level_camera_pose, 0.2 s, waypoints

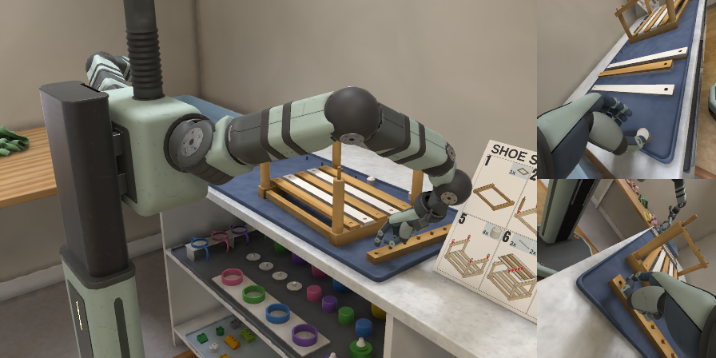R 267 587 1023, -1 100 0, -61 0 79, 0, tips 28 65 80, 24 93 102, 5 33 54, -8 31 49. L -327 568 1779, 1 96 -27, -100 0 -2, 38, tips 13 -14 104, 18 -65 105, 3 -65 105, -10 -65 102. Base. Camera 634, -1 38 93, 100 2 0
R567647506499600500439500579000t500500500i500500500m500500500r500500500 L418642695501596473400500498038t500500500i500500500m500500500r500500500 B500500500

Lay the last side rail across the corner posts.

R570644514499600499444500583000t500501500i500499500
